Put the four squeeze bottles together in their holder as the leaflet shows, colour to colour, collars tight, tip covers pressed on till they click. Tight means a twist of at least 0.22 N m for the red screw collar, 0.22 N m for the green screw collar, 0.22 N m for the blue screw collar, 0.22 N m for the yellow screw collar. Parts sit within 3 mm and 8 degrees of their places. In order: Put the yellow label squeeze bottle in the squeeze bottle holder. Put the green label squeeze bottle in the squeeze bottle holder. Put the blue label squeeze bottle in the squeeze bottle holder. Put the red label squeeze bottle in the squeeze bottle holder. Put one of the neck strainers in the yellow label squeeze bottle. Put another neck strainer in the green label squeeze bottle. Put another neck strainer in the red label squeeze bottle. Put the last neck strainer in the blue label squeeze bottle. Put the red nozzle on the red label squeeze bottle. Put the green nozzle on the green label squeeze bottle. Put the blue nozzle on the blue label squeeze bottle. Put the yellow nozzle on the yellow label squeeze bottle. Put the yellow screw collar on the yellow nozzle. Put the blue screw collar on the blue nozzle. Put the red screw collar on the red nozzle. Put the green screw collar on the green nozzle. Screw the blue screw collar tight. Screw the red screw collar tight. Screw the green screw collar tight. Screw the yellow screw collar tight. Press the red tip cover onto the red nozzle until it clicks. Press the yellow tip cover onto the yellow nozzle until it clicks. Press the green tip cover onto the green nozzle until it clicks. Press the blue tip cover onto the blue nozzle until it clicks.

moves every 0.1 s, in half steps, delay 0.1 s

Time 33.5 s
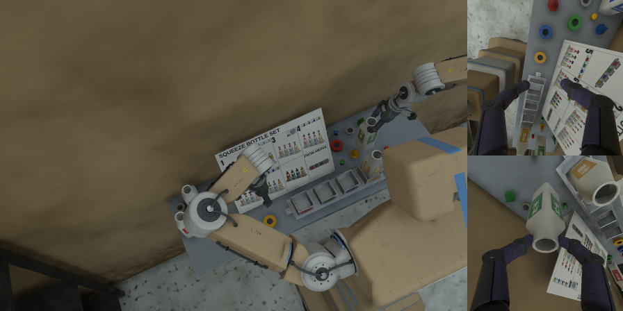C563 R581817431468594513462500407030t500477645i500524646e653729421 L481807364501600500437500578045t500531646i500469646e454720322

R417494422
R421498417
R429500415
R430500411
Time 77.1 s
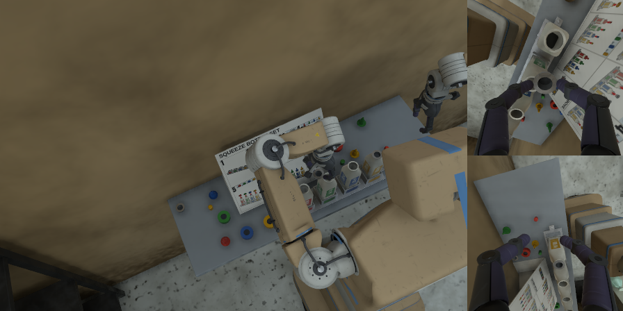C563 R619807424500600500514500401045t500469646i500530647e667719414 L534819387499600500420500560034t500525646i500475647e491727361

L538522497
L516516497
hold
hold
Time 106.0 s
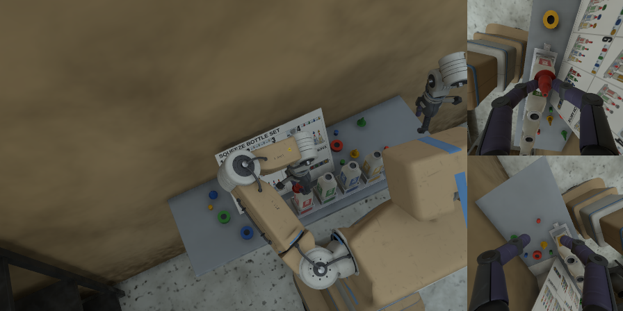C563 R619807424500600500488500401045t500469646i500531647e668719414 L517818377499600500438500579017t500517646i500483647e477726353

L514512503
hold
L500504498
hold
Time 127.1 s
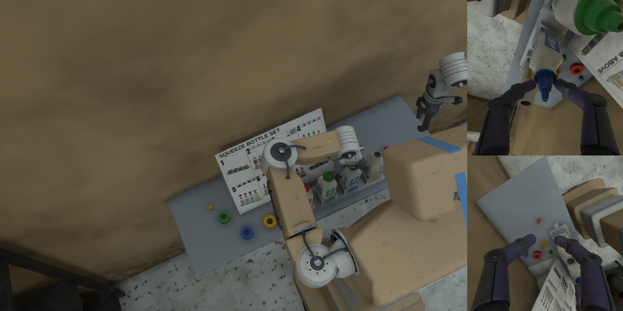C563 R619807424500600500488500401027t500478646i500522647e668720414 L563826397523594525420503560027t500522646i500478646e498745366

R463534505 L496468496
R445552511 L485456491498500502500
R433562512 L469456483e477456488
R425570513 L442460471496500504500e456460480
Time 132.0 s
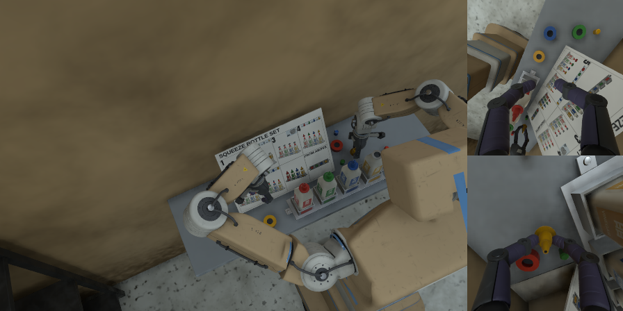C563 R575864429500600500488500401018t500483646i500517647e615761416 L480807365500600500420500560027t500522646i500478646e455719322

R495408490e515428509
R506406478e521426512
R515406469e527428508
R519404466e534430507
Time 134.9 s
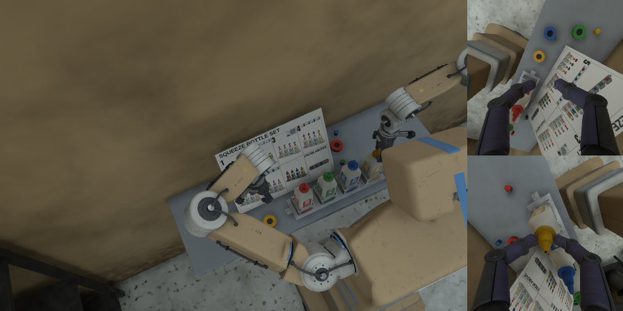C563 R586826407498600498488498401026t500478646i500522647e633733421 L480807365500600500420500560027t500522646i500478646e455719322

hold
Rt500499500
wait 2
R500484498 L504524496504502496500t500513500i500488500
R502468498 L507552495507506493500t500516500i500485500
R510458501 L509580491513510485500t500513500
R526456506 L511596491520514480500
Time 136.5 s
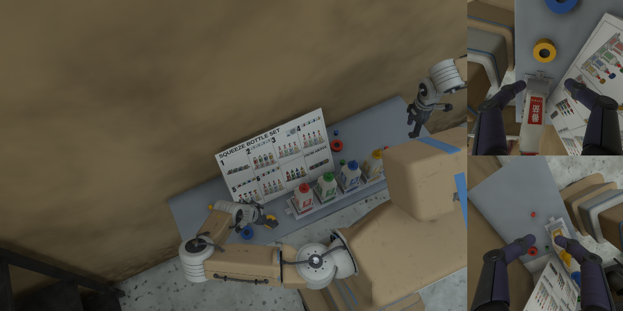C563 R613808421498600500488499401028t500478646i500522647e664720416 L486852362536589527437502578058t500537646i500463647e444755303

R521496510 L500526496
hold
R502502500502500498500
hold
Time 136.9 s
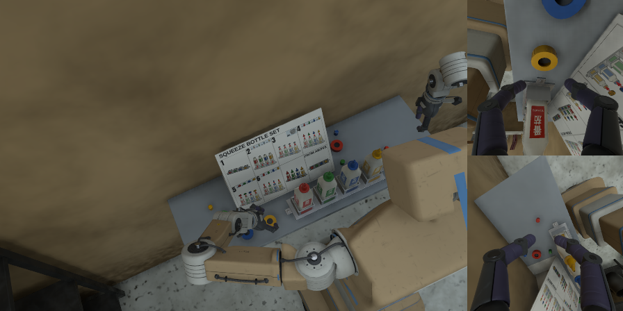C563 R618807424499600499488499401028t500478646i500522647e669721414 L486859362539587531438500579058t500537646i500463647e444759303

hold
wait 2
L502502500
L504502500500500498500
hold
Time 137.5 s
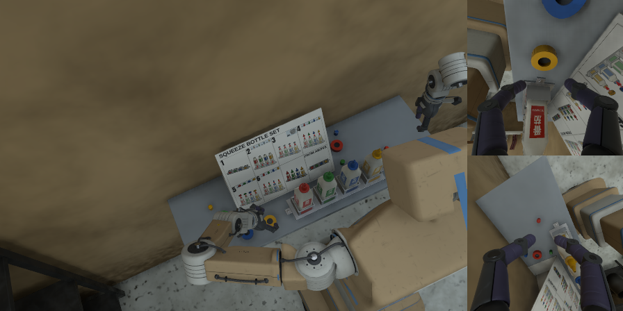C563 R618807424500600500488500401028t500478646i500522647e668720414 L486859362539587531438500579058t500537646i500463647e444759303

L502500500
hold
hold
L500514498
L500528498
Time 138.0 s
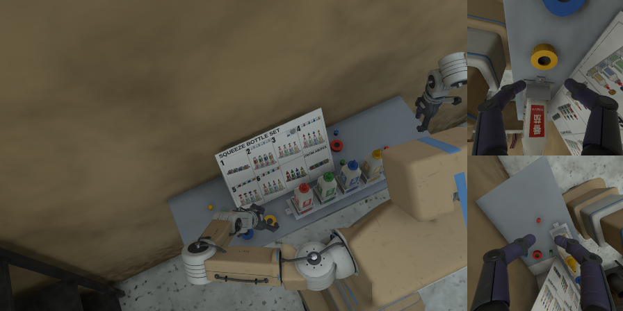C563 R618807424500600500488500401028t500478646i500522647e668720414 L486859362539586531438500579058t500537646i500463647e444759303

L500540498
L500546498
L500548498
L502544498
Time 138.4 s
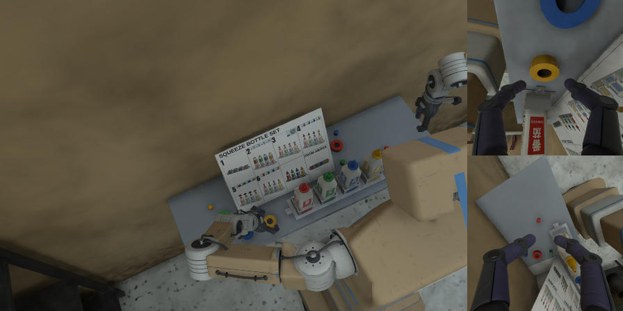C563 R618807424500600500488500401028t500478646i500522647e668720414 L486867362540586531438500579058t500537646i500463647e445763306

L502530498
L502518498
L500510498
hold
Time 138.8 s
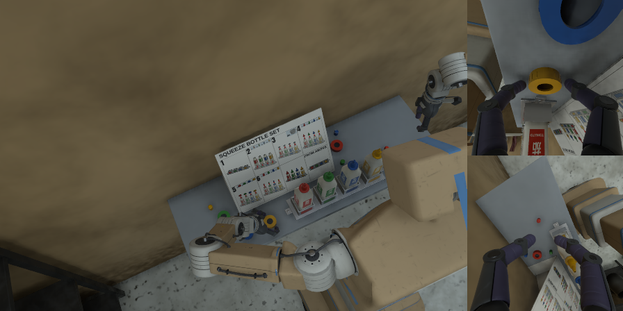C563 R618807424500600500488500401028t500478646i500522647e668720414 L486872362540586531438500579058t500537646i500463647e447767308

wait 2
Lt500495500i500505500
hold
Lt500495500i500505500
Lt500495500i500505500
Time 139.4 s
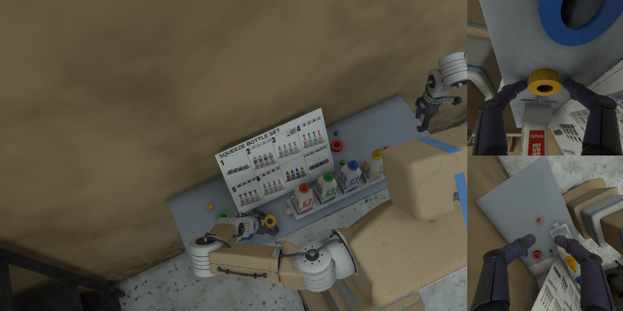C563 R618807424500600500488500401028t500478646i500522647e668720414 L486873362539587531438500579051t500534646i500466647e447768308

Lt500495500i500505500
Lt500495500i500505500
Lt500493498i500512497
Lt500484495i500525492
Lt500477492i500535486
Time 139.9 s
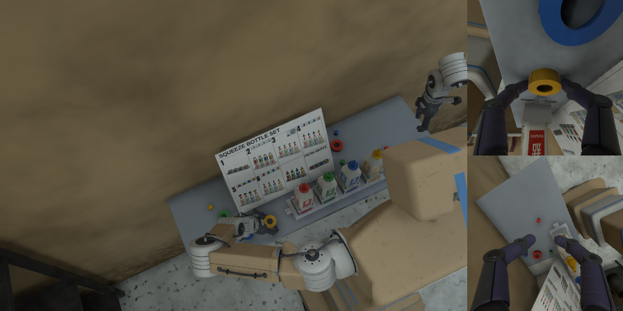C563 R618807424500600500488500401028t500478646i500522647e668720414 L486873362539587531438500579044t500530646i500470647e447768308

hold
Lt500477492i500534487
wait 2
L504478498
L510454497500502500500
L527432492
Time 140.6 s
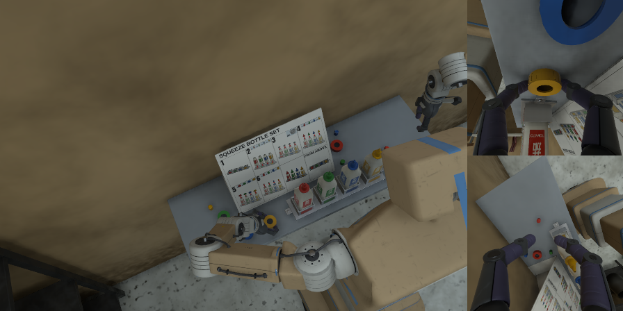C563 R618807424500600500488500401028t500478646i500522647e668720414 L486871362539586531438500579042t500529645i500471646e447767308

L547420488500504500500
L568414484500506500500
L580416483500506500500
L586420484500506500500
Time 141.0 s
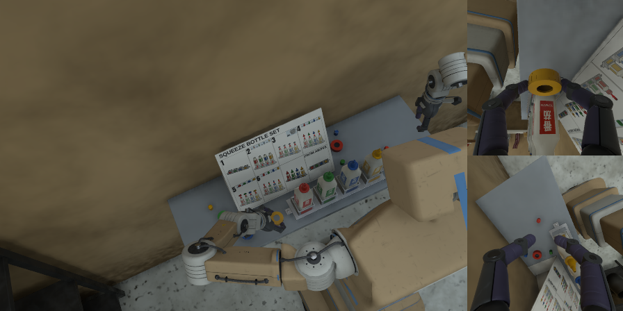C563 R618807424500600500488500401028t500478646i500522647e668720414 L495855360540587530440499580042t500529645i500471646e444759302

L590422486498508500500e499474532
L593424492498508498500e509470561
L594428500498508498500e515466584
L593434512500508500500e527462607
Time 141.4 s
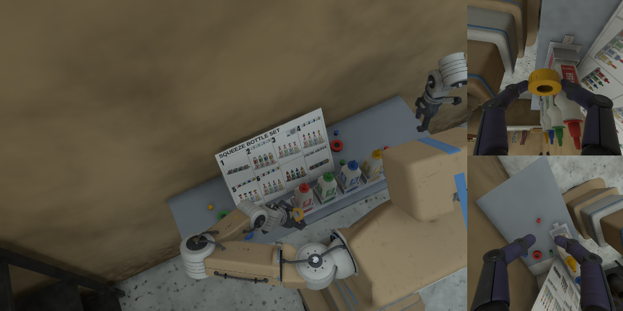C563 R618807424500600500488500401028t500478646i500522647e668721414 L513838357541587529444499583041t500529645i500471646e444754308

L596438525500510500500e547450627
L597446539500508498500e565446632
L598452549498508498500e578444621
L594458554498508498500
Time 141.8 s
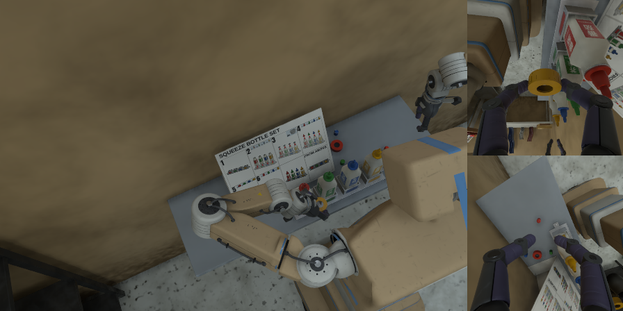C563 R618807424500600500488500401028t500478646i500522647e668720414 L533825362542587526449499586041t500529645i500471646e453744333

L593460560500508500500
L591464566502508500500
L590468570500508498500
L586472572500506498500e584480550
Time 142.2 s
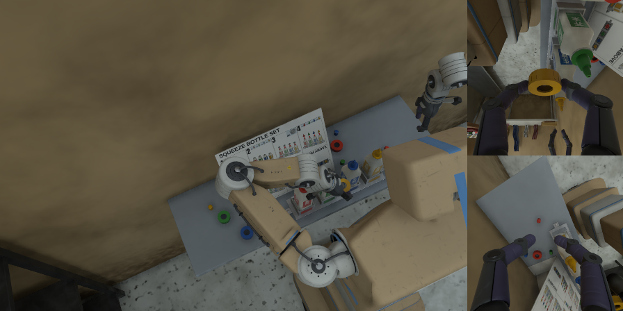C563 R618807424500600500488500401028t500478646i500522647e668720414 L552816375544587523454500589041t500529645i500471646e472736352

L584476576502506500500e586480544
L584484576502506500500e585488538
L582490576502506498500
L576496571502504498500
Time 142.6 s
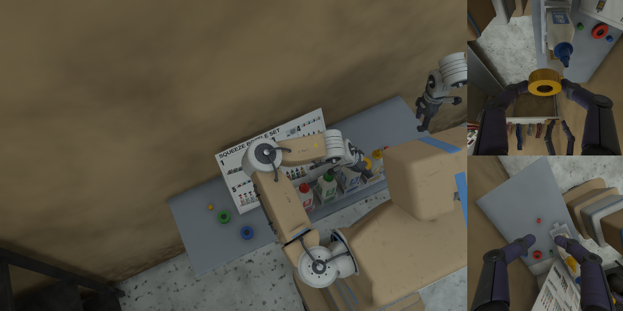C563 R619807424500600500488500401028t500478646i500522647e668720414 L572811393545587520459500591041t500529645i500471646e494732363

L567504564
L546516546502502500500
L528522529
L511516513
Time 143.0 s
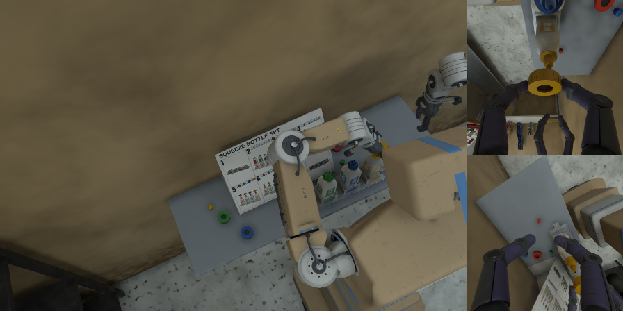C563 R619807424500600500488500401028t500478646i500522647e668720414 L584812404545587519461501592041t500529645i500471646e506735367

hold
hold
L498502498
L498504498
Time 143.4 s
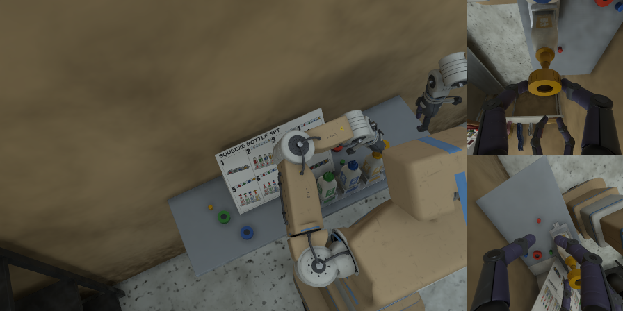C563 R619807424500600500488500401028t500478646i500522647e668720414 L586814406546587519461500592041t500529645i500471646e508736367

L498512500
L496522500
L496538500
L498554498
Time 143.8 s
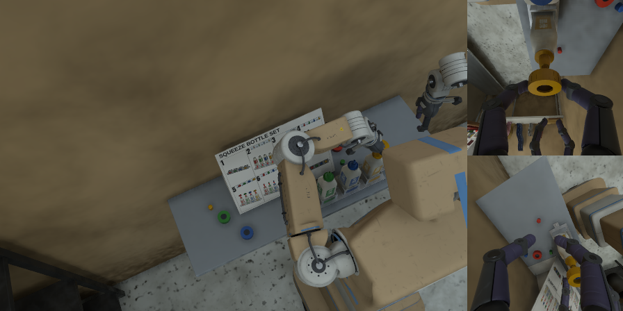C563 R619807424500600500488500401028t500478646i500522647e668720414 L586816407546587519461500592041t500529645i500471646e508738367

L500554498
L498546498
L498532498
L500520498t500483495i500527492
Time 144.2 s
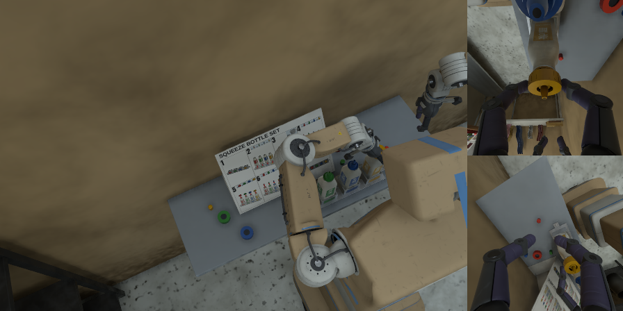C563 R619807424500600500488500401028t500478646i500522647e668720414 L585826407545587519461500592041t500529645i500471646e509745368

L498510498t500494499i500509498
Lt500501500i500499500
L498504496t500503500i500497500
Lt500505500i500496500
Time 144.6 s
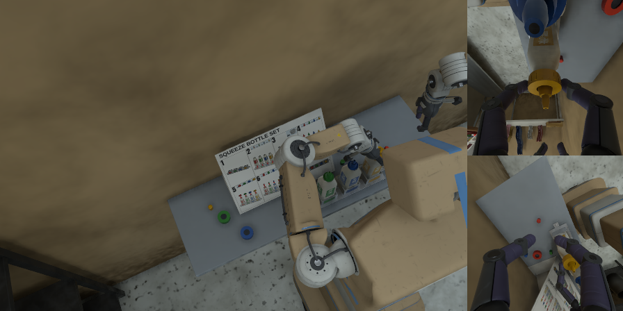C563 R619807424500600500488500401028t500478646i500522647e668720414 L585828407546587520461500592044t500530646i500469646e509746368

hold
hold
Lt500502500i500498500
hold
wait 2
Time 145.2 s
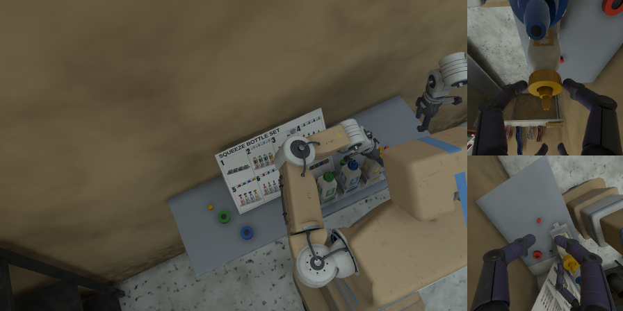C563 R619807424500600500488500401028t500478646i500522647e668720414 L585829407546587519461500592054t500536646i500465646e509746368

hold
hold
hold
L496500496
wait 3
L500486498
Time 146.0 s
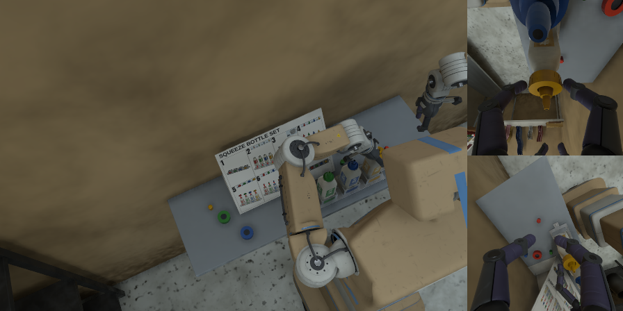C563 R619807424500600500488500401028t500478646i500522647e668720414 L585828406546587520461500592054t500536646i500465646e509746368

L498470498
L485464493e482468496
L469470485t500502500i500498500e470468493
L442478473500500502500
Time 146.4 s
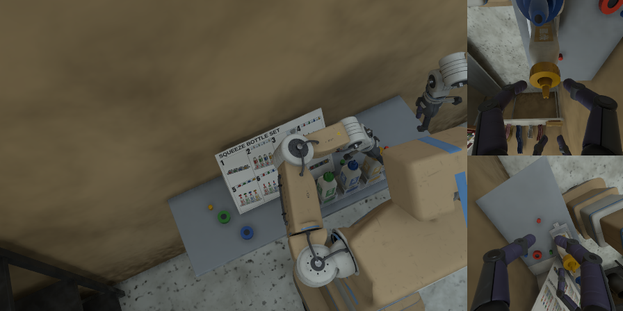C563 R619807424500600500488500401028t500478646i500522647e668720414 L584824406545587520461500592054t500536646i500465646e507743368

L419488463
L405492459500500502500
L400498455498500504500
L398500453
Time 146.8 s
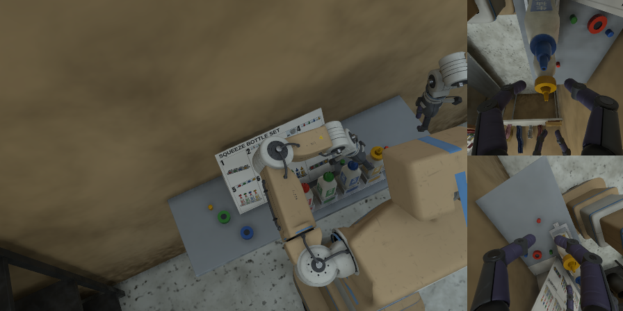C563 R619807424500600500488500401028t500478646i500522647e668720414 L569820400544587520460499592057t500537646i500463646e492738364

L396500453498502504500e414482450
L396502455498502504500e421482445
L394506454495500506500
L396510453
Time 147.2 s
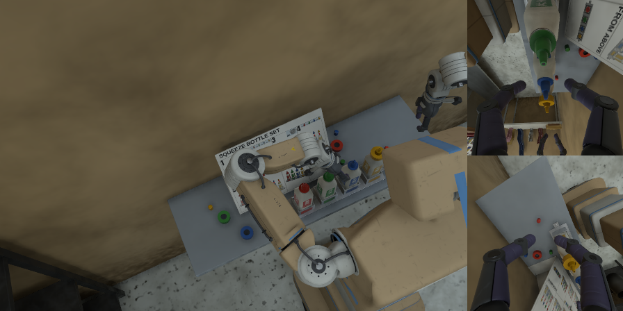C563 R619807424500600500488500401028t500478646i500522647e668720414 L548820391542589519461499592058t500537646i500463646e474735354

L398512453498502504500
L398518455497502506500
L398522455497500506500e446502427
L402528455497500506500e450506425
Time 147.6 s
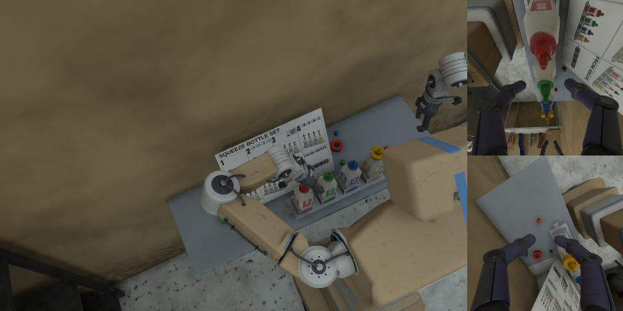C563 R618807424500600500488500401028t500478646i500522647e668720414 L526822381540590518461499592058t500537646i500463646e459736339

L402534455498500504500e458512426
L404542455496500504500
L408546456497500506500
L412550456497500506500e472538433
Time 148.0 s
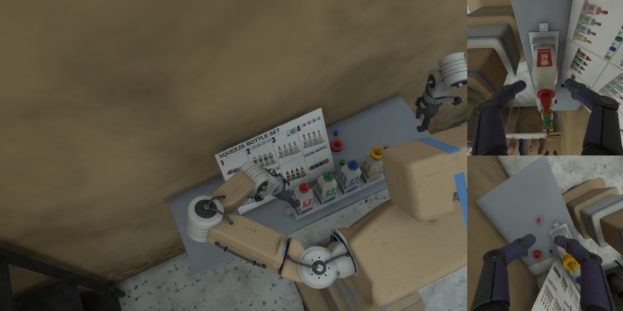C563 R618807424500600500488500401028t500478646i500522647e668721414 L503829371537591516461500592058t500537646i500463646e448740320

L412556456497500506500
L413558458e483540442
L415558458500500504500
L416558456499500506500
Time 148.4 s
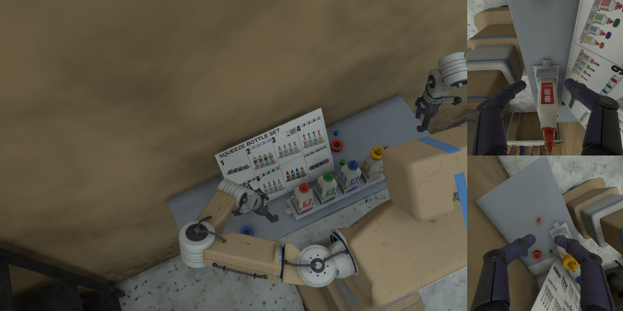C563 R618807424500600500488500401028t500478646i500522647e668720414 L487839363535592515461500592058t500537646i500463646e445746310

L417558459e495528465
L423556461498498504500e498526474
L439552468498498504500
L458544478500500504500
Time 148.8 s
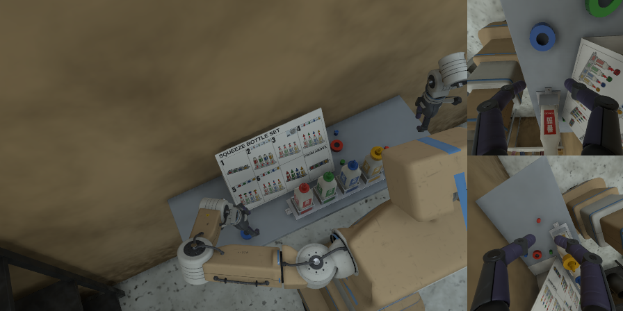C563 R618807424500600500488500401028t500478646i500522647e668720414 L469851355533593514461500592058t500537646i500463646e444752302

L475536486
L491520493
hold
hold
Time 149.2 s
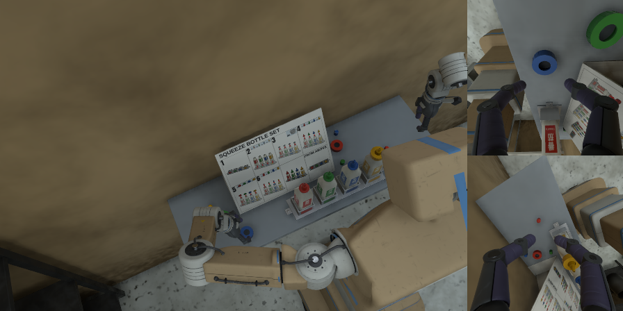C563 R618807424500600500488500401028t500478646i500522647e668720414 L463858352532594514461500592058t500537646i500463646e444755302

hold
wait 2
L502502500
L504502500
hold
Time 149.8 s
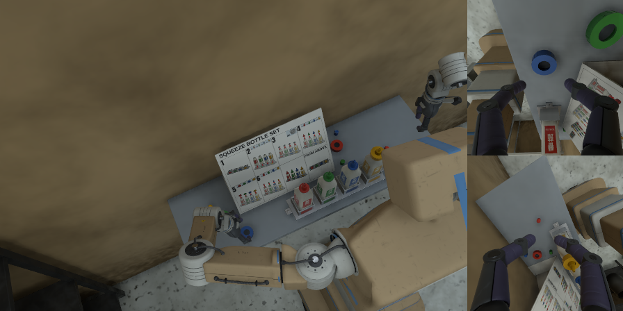C563 R618807424500600500488500401028t500478646i500522647e668720414 L463858352532594514461500592058t500537646i500463646e444755302

hold
hold
L502514498
L504526498
L502540498
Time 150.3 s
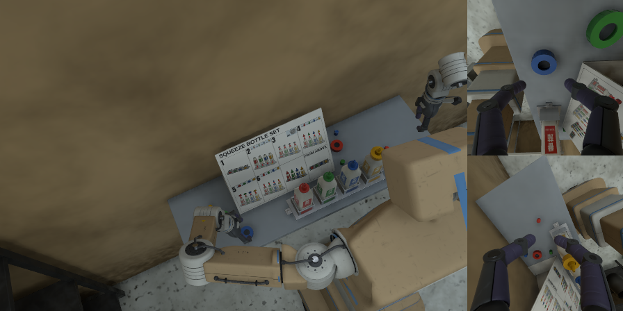C563 R618807424500600500488500401028t500478646i500522647e668720414 L463859352532594514461500592058t500537646i500463646e444756302

L502546498
L500548498
L500542498
L500532498
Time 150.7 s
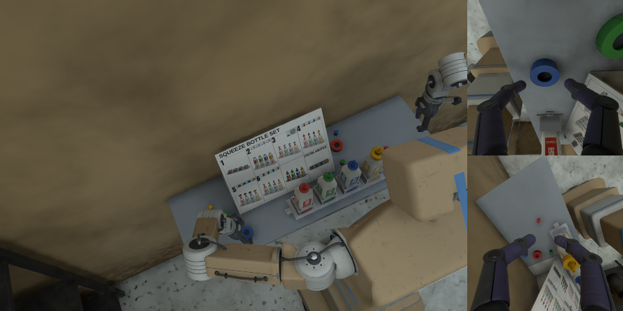C563 R618807424500600500488500401028t500478646i500522647e668720414 L464869352532594514461500592058t500537646i500463646e445762307

L502518500
L502508500
hold
L500502498
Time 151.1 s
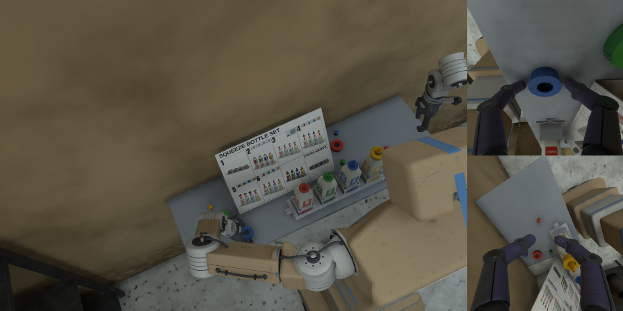C563 R618807424500600500488500401028t500478646i500522647e668720414 L464872352532594514461500592058t500537646i500463646e446763308

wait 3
Lt500495500i500505500
hold
hold
Lt500496500i500505500
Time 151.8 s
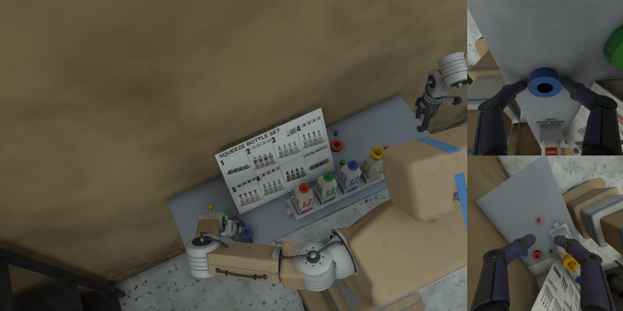C563 R618807424500600500488500401028t500478646i500522647e668720414 L464873352532594514461500592051t500534646i500466646e446763308

Lt500496500i500504500
Lt500496500i500505500
Li500507499
Lt500488497i500520495
Lt500479493i500531489
Lt500477492i500533487
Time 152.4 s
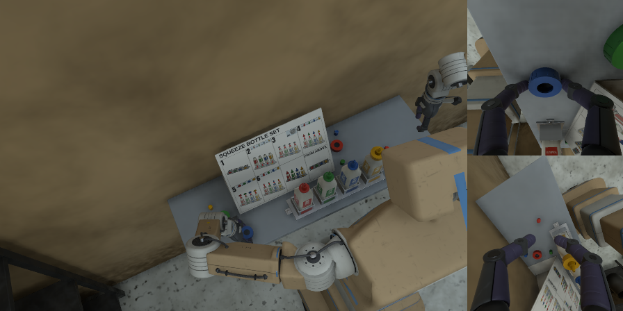C563 R618807424500600500488500401028t500478646i500522647e668720414 L464873352532594514461500592044t500531646i500470646e446763308

Lt500476492i500534487
hold
hold
L504480500
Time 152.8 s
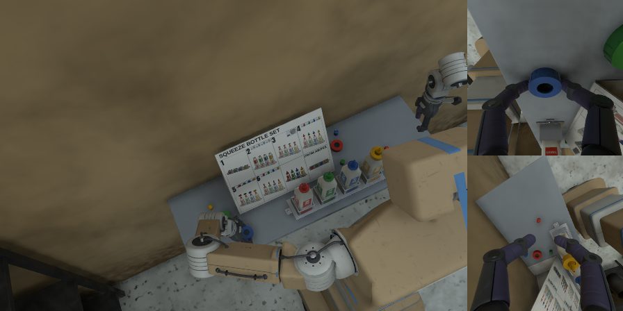C563 R618807424500600500488500401028t500478646i500522647e668720414 L464873352532594514461500592042t500529645i500471646e446763308

L508454503
L521430510
L538416519
L556408529
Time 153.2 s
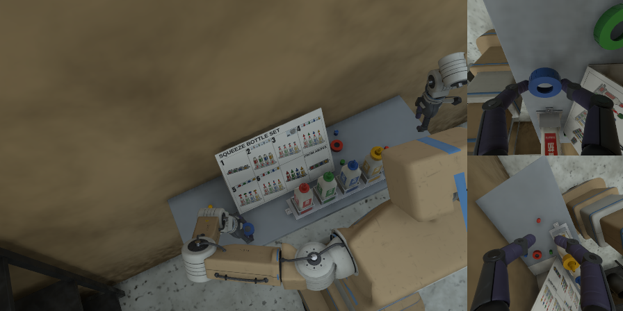C563 R618807424500600500488500401028t500478646i500522647e668720414 L466862354531594514460499592042t500529645i500471646e445759304

L565410534e497458516
L569412534
L569414536
L571414536
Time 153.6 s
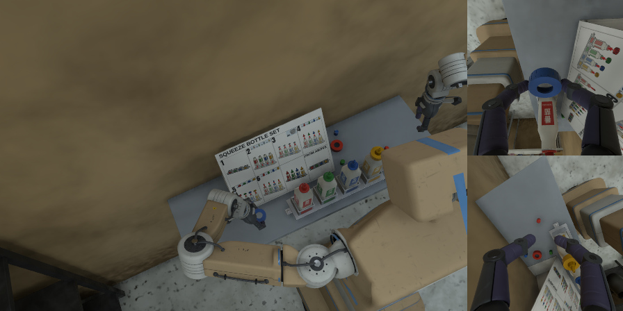C563 R618807424500600500488500401028t500478646i500522647e668721414 L479843361531594515460499592042t500529645i500471646e444750305

L573414537
L573418537
L575420539
L581426537
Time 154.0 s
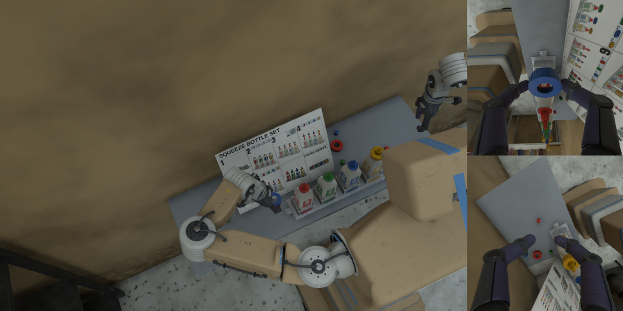C563 R618807424500600500488500401028t500478646i500522647e668721414 L496823370531594514460499592042t500529645i500471646e447740317

L585434538
L595442541e543452578
L599454541
L605470541
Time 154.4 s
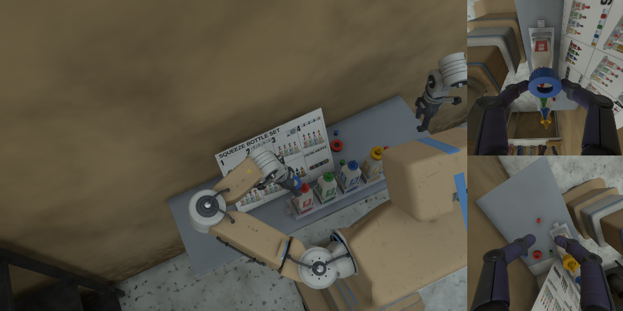C563 R618807424500600500488500401028t500478646i500522647e668721414 L512811377531594514461499592042t500529645i500471646e453734328

L607486542
L609496540
L609504538
L609506538
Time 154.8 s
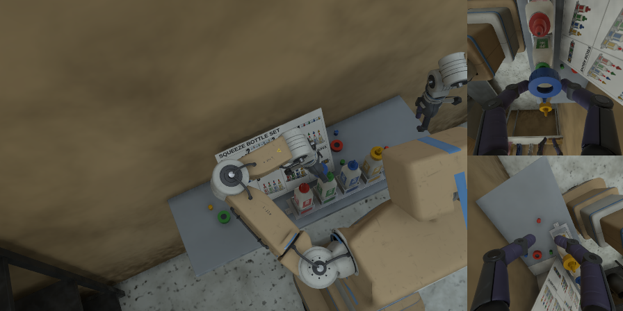C563 R618807424500600500488500401028t500478646i500522647e668720414 L535808386531594513461500592042t500529645i500471646e467730346

L609508538e593500562
L599510535e590500550
L586514532
L562520522
